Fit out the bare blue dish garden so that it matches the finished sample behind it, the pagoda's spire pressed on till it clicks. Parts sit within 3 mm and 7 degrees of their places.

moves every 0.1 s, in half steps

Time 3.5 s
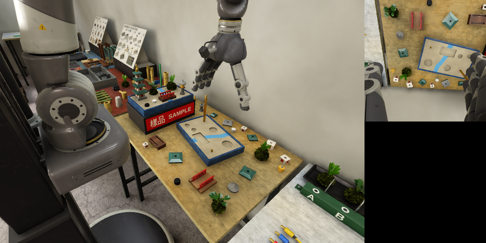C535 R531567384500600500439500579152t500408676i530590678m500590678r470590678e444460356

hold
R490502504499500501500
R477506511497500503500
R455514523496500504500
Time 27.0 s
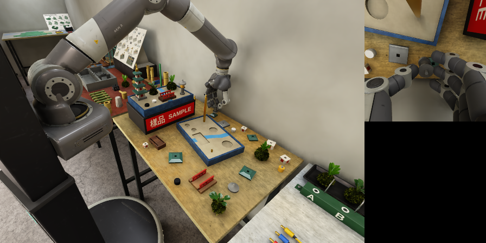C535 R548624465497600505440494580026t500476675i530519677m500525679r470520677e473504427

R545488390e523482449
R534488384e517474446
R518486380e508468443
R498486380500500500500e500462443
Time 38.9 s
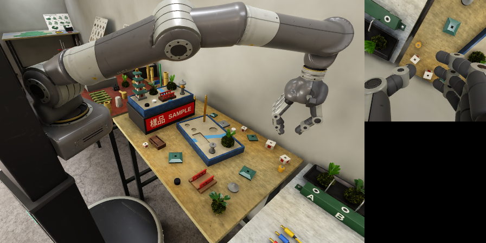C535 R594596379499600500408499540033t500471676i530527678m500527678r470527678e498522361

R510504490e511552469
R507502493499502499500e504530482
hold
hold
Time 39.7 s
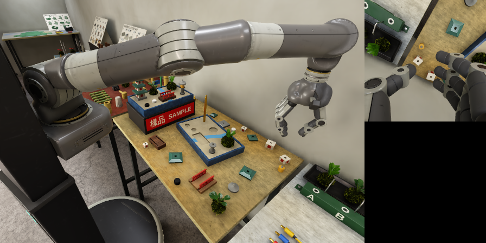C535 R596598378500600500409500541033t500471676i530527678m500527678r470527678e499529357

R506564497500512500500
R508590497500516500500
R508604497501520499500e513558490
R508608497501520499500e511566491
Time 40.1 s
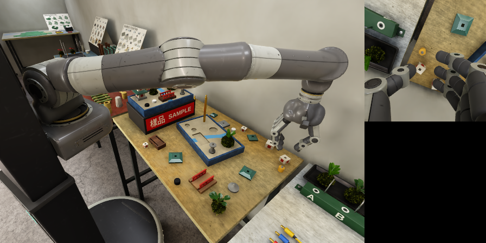C535 R597616377500600500414500552033t500471676i530527678m500527678r470527678e501538356

R508596494500518500500
R507576496500514500500
R503552500500510497500
R501530499
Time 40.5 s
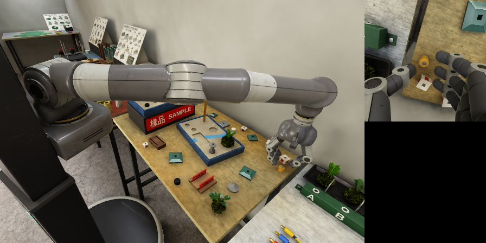C535 R599634376500600500421500561033t500471676i530527678m500527678r470527678e503549357

R500512497
R500504500500500500500
hold
hold
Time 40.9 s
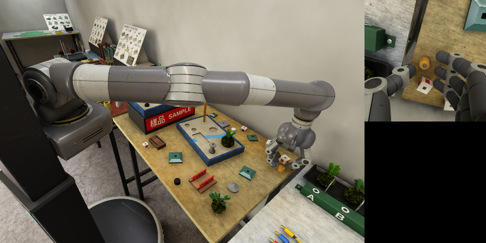C535 R599636376500600500421500562033t500471676i530527678m500527678r470527678e503550357

R500516500
R500530500
R499532501
R500522500t500505500i500497501m500497501r500496501
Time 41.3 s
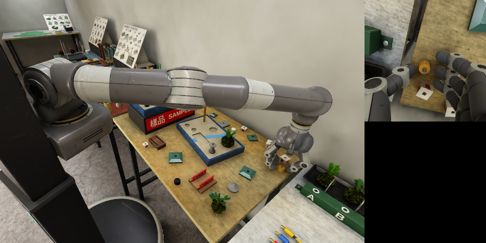C535 R599641376500600500421500562033t500471676i530527678m500527678r470527678e503553358

R500510500t500512500i500489501m500489501r500488501
R500504500t500512500i500488500m500489500r500488500
R500502500t500502499i500498499m500499499r500498499
Rt500504498i500499499m500498499r500499499
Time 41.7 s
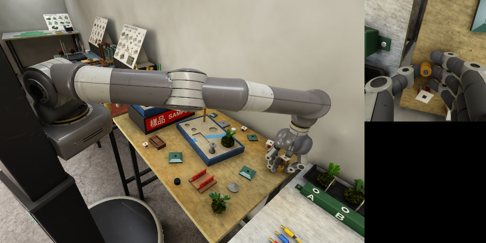C535 R599642376500600500421500562019t500479676i530517678m500521679r470517678e503554358

Rt500505498i500500499m500496498r500499499
hold
Ri500498500m500495499
hold
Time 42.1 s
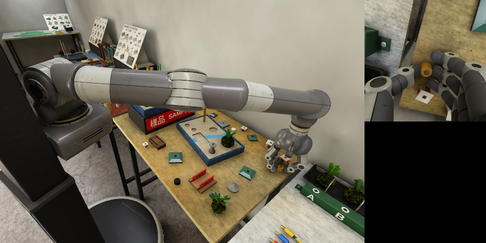C535 R599642376500600500421500561018t500480675i530518677m500522678r470517678e503554358

R500498500i500499500m500494499r500499500
R499488501t500504499
R494476500i500499500m500493498r500499500
R479458499
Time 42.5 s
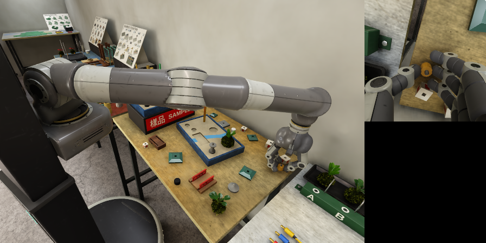C535 R598640376500600500421500561018t500481675i530517677m500522679r470516677e503552357

R459446499e480442435
R439452499501502501500
R425464499
R415472497
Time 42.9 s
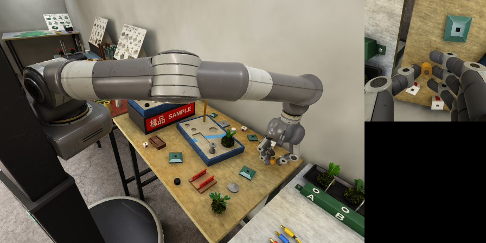C535 R586630376501600500422500562018t500481676i530516678m500522679r470515677e496538341

R402470496e450446422
R393468497503500503500e445448425
R388468502e442448434
R387468509501500504500e443450446
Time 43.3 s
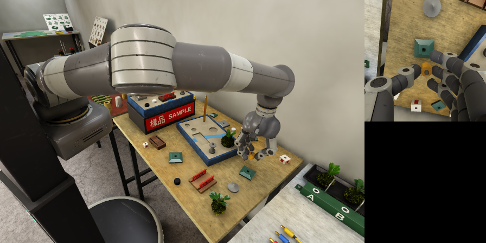C535 R563623376501600501422500562018t500481676i530516678m500522679r470515677e483525324

R390468523e449454461
R397468538501500504500e459458476
R411472555e476466493
R428482564e492478506
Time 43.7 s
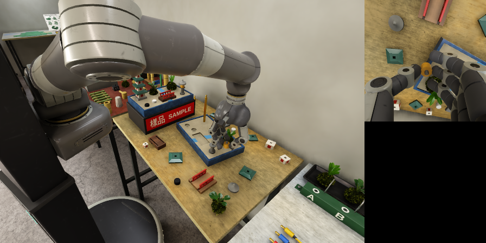C535 R541616385500600501422499562018t500481676i530516678m500522679r470515677e474516318

R448502555501500504500e504496510
R465518541e511508508
R483526523
R494524508
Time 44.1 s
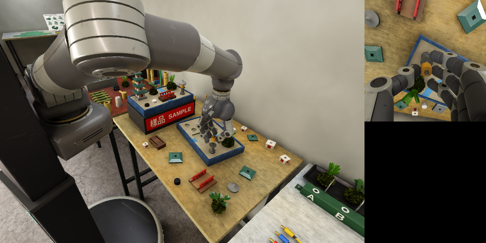C535 R532619394499600502422498562018t500481676i530516678m500522679r470515677e476516320

hold
R500502500
hold
hold
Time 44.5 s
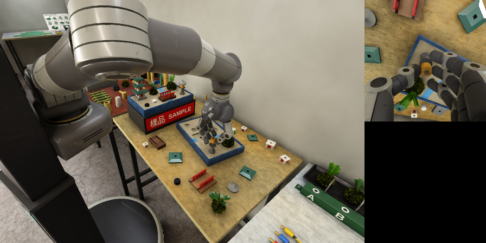C535 R532621394498600502422497562018t500481676i530516678m500522679r470515677e476517320

R501508501501500501500
R501516501503500503500
R501516501
R500514500t500503499m500494498r500499500
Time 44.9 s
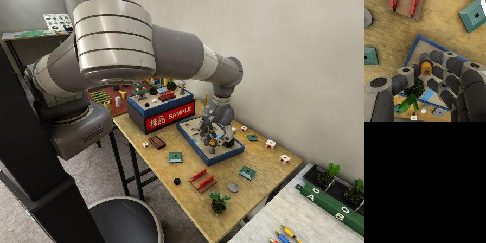C535 R533624394497600503422496562018t500481676i530516678m500522679r470515677e477519320

R499510501t500501500m500498500
Rt500499500i500501500m500501500r500501500
R500500500t500498500i500503500m500502500r500503500
Rt500496500i500504500m500503500r500505500
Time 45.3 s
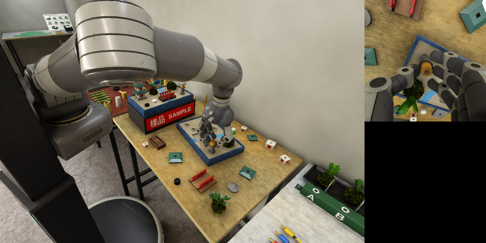C535 R532625394497600503422496562021t500479676i530518678m500523679r470517677e477519320

Rt500495500i500505500m500504500r500505500
Rt500493500i500508500m500504499r500508500
Rm500502499
Rr500505501
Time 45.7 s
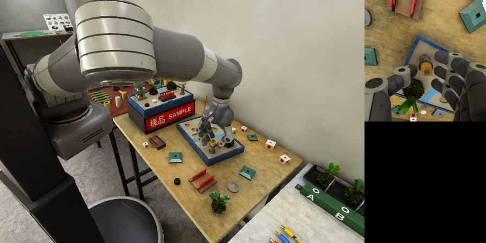C535 R533625394497600503422496562031t500472676i530525678m500527678r470524677e477519320

R500498500t500497500i500504501m500501500r500504501
R497484500t500489500i500511501m500510500r500512501
R492468503t500481500i500519500m500518500r500519500e490486496
R472462509499504501500t500475500i500524500m500524500r500525500
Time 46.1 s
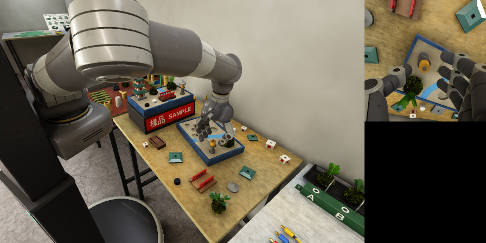C535 R531620395497600503422496562056t500460676i530540678m500539678r470539679e476517320

R449466517500508503500t500478500i500521500m500521500r500522500
R421482528500512503500e479478493
R400500533497516503500r500506499e484488493
R390516534497516503500e493494496
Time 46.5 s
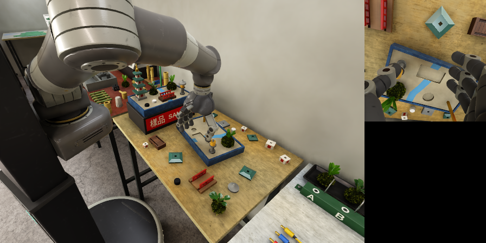C535 R512618401496600502429496570090t500442676i530556678m500556678r470556678e472513319

R387524537499516504500e501500501
R388526538499518504500e508504506
R388528538499518504500e517510511
R390530537501516504500t500499500e523514517
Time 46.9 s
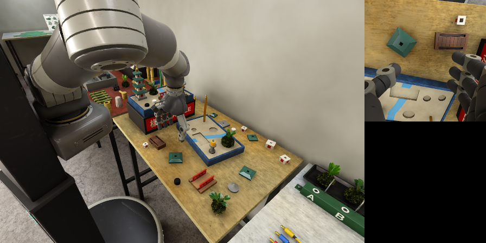C535 R488624410494600502439495579091t500442676i530556678m500556678r470557678e474513320

R395534534501516504500e528518523
R418542526500512503500e535526527
R445550518500508503500e537534525
R470544510e527530518
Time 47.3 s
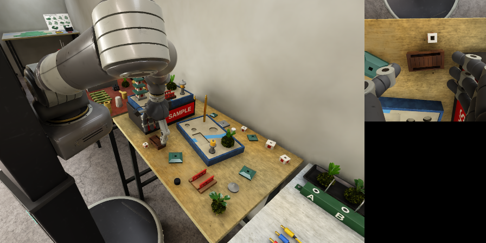C535 R472634416493600502446494584092t500441676i530556678m500556678r470557678e482518326

R489532503e516522510
R497516500
hold
hold
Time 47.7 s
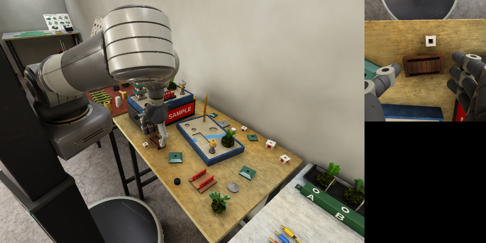C535 R471637416493600502446494584092t500441676i530556678m500556678r470557678e484521328

hold
R500512500500502500500
R500524500
R501522501
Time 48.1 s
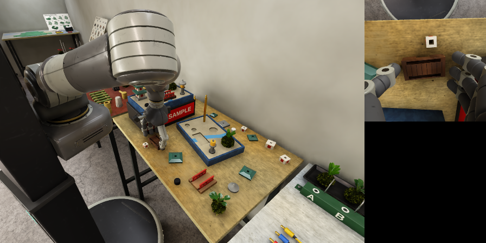C535 R471640416492600502446494584092t500441676i530556678m500556678r470557678e485522328

R501514501t500504500i500497500m500496500r500495501
R499508501t500512500i500489500m500489500r500488501
Rt500503500i500499500m500499500r500499500
R500502500t500507500i500497500m500498500r500497500
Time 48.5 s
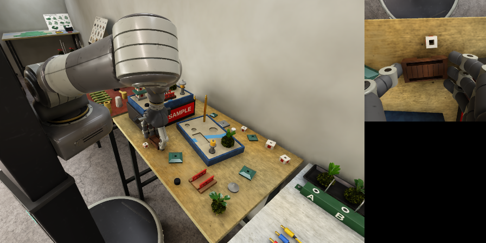C535 R471641416492600502446494584083t500446676i530551679m500553678r470551678e486524329

Rt500510499i500497499m500495499r500497499
Rt500510499m500493499
Rt500512498i500493499m500489499r500493499
Ri500493500m500488500
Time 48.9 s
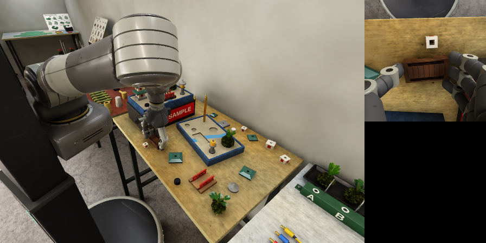C535 R471642416493600502446494584080t500450676i530550678m500553678r470545677e486524329

Rt500512499i500492500m500487499r500495500
R500498500
R501492499
R506486500500502500500
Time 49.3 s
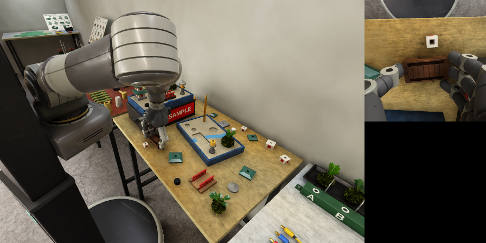C535 R471641416493600502447494584079t500450676i530549678m500552678r470542678e486523329

R520488503499508501500
R534494503499514501500e499506493
R538502504500514500500
R531506503500512500500
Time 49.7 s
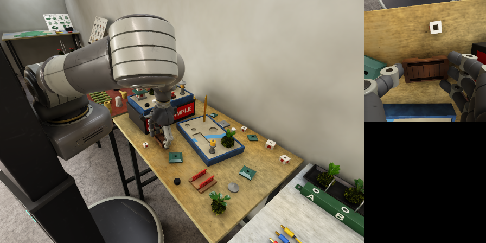C535 R478640416492600503455494589079t500450676i530549678m500552678r470541678e485524328

R518510501
R506510500501502499500
R500506500
hold
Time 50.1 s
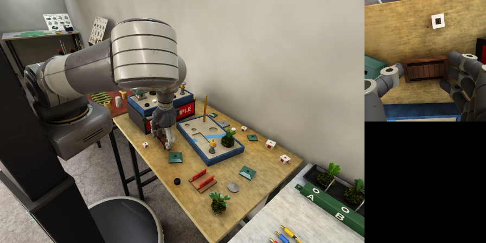C535 R480642417493600503456494590079t500450676i530549678m500552678r470541678e486525328

hold
Rt500506500i500497500m500494500
Rt500499500i500499500m500499500
Rt500499500i500501500m500502500r500502500
Rt500498500i500503500m500503500r500503500
Rt500497500i500504500m500504500r500505500
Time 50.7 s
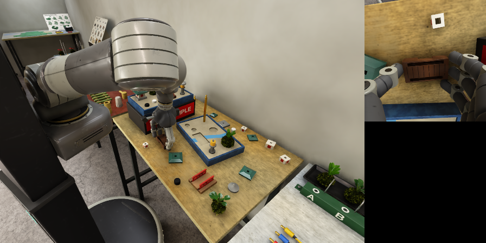C535 R480642417493600503456494590084t500447676i530551678m500555678r470543677e486525328

Rt500493500i500508500m500507500r500512500
Ri500505500m500504500r500513500
Rm500501500
Rt500498500m500498500
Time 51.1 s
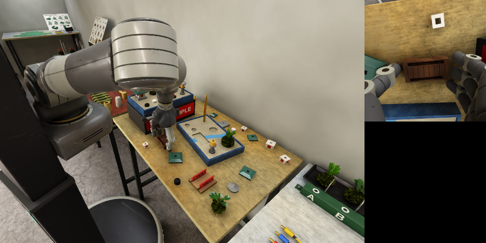C535 R480642417493600503456494590095t500441676i530556678m500559678r470556678e486525328

hold
R500490500m500498500
R500472500
R499460499500494500500t500508500i500492500m500492500r500491501e484478493
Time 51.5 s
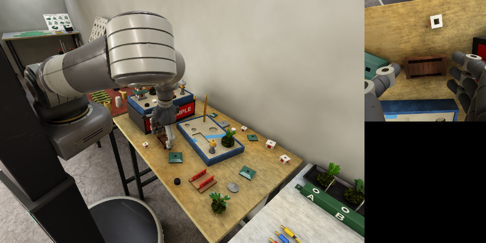C535 R480637417493600503456494589092t500441676i530556678m500557678r470556678e484523327

R499458499500484500500t500512500i500488500m500488500r500487501e484474496
R500466500500468500500i500488500m500488500r500488500e489474503
R500482503499450499500t500511500i500488500m500488500r500488500e499478510
R499494501500438497500t500510500i500495500m500495500r500495500e503484517
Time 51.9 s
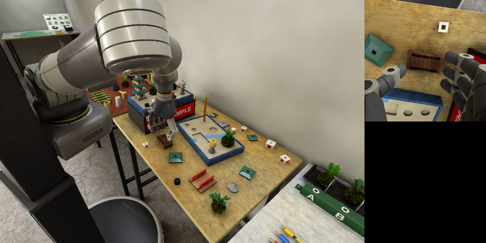C535 R479632417493600501431494572065t500454676i530542678m500542678r470541678e482518328

R499500501501432499500t500505500i500495500m500495500r500495500
R499500501501428499500t500501500i500499500m500499500r500499500
R500500503501428499500t500503499i500496499m500497499r500497499e501488516
R499500501501428499500t500502500i500498500m500497500r500499500
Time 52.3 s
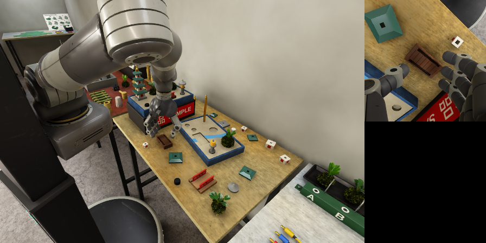C535 R479632417494600499403495525058t500458676i530538678m500540678r470538678e483514332

R500500500501428499500t500505499i500498500m500498500r500498500e500490511
R500500500501428499500t500501500i500500501r500500501
R497502500503430500500i500501500
R497504500503436500500e500494506
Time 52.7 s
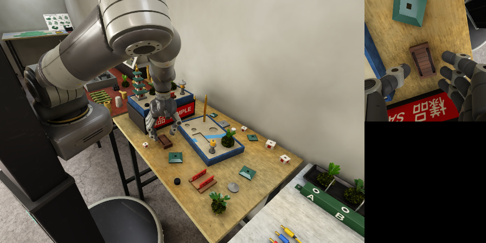C535 R479632417496600498404495471055t500460676i530538678m500538678r470538679e482511334

R499510501503444500500i500500499r500500499
R500516500503458500500
R500520500500476500500
R497518500500490500500
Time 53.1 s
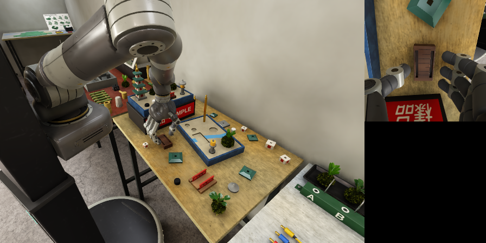C535 R479636417496600498416496446055t500460676i530538678m500538678r470538678e484511336

R500508500500496500500
hold
R500500500
hold
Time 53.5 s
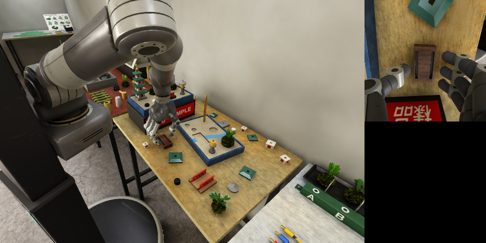C535 R479636417496600498416496445055t500460676i530538678m500538678r470538678e484512337

R500506500
R497518500500502500500e511516500
R499524501
R500520500
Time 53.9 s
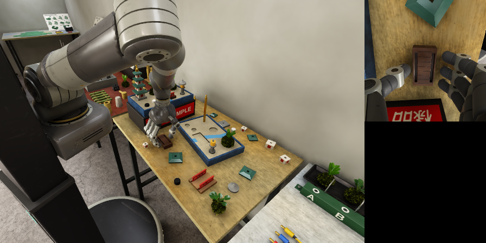C535 R479640417496600498416496446055t500460676i530538678m500538678r470538678e486515337

R500512500t500508500i500492500m500492500r500492500
R500506500t500512500i500489500m500488500r500489500
Rt500511500i500489500m500488500r500489500
Rt500502500i500500501m500499500r500499500
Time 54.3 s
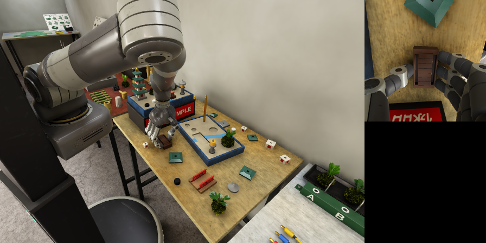C535 R479641417496600498416496446040t500467676i530530678m500530679r470530678e487516338

Rt500509497i500498499m500497498r500498499
Rt500516495i500494498m500494498r500494498
Rt500519493i500491497m500491497r500492497
Rt500519494i500489498m500489498r500489498
Ri500489497m500489497
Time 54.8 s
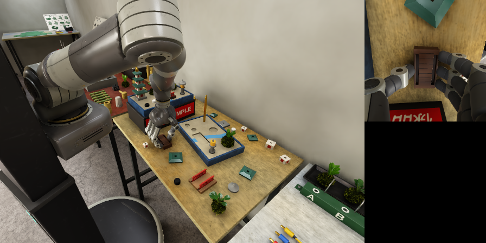C535 R479641417496600498416496446038t500469675i530531678m500531678r470531677e487516338

R500492500
R503480500
R520466500500502500500
R547456501500504500500e480482483
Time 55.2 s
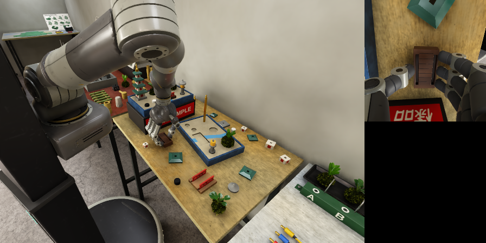C535 R481637417497600498415496447038t500469675i530530678m500530678r470531678e485513337

R578458501500506500500e484488484
R603466501499506501500e494496494
R617474501499508501500e504504504
R619480503500508500500e511510511
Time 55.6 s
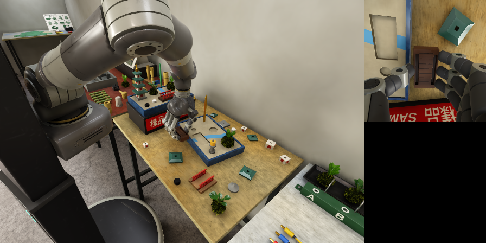C535 R502629417496600498413495451038t500469675i530530678m500530678r470531678e483512335

R606488501500506500500e517514517
R585500500500506500500e518516518
R555514501e517518514
R528522500e513518507
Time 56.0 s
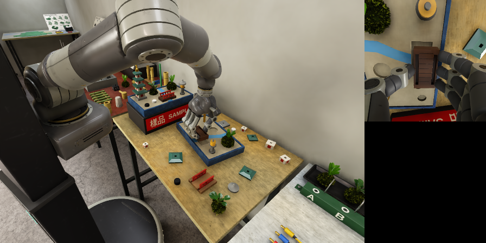C535 R521629417494600498411494455038t500469675i530530678m500530678r470531678e487515338

R510520501
hold
hold
hold
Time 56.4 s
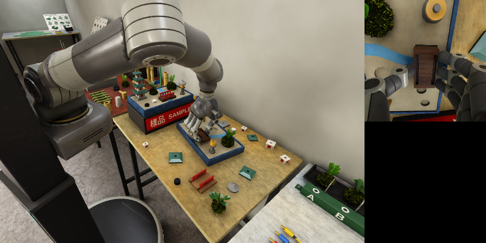C535 R522632417495600498411495455038t500469675i530530678m500530678r470531678e488517339

hold
R497504497510502496500
R497506497518502493500
R497508494516502496500
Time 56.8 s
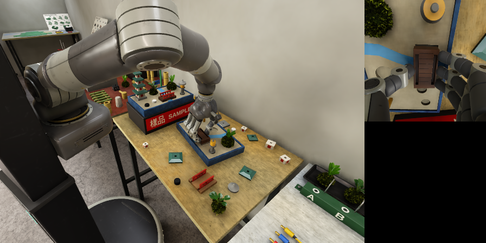C535 R522632417498600505411500455038t500469675i530530678m500530678r470531678e486518334

R500508497
R501506501500500500500
R501502499
R500502497494500497500
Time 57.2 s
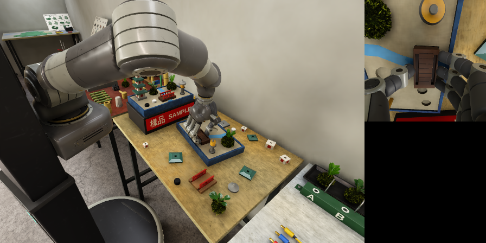C535 R522634416499600507410502456038t500469675i530530678m500530678r470531678e486519332

R497502500492500494500
R496502501492500497500
R497500500496500501500
R500502500496500507500
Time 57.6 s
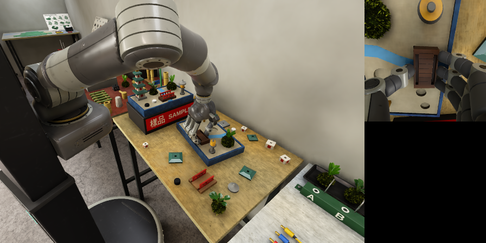C535 R522634416500600502410501455038t500469675i530530678m500530678r470531678e487517336

R503504503494500511500
R503504503
R501502501t500514496i500492498m500492498r500492497
R499502499499500501500t500505499i500497499m500497499r500497499
